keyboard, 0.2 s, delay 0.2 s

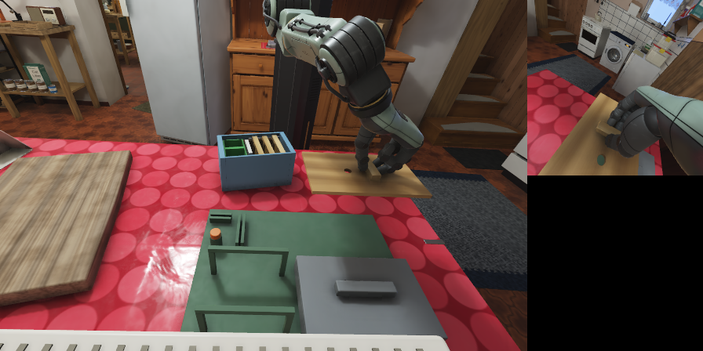R 251 283 432, 1 99 16, 100 -1 1, 14, tips 20 39 148, 31 72 150, 8 72 149, -14 51 67. Base. Camera 539, 3 60 80, 100 -5 0

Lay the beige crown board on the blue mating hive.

> r8 x14
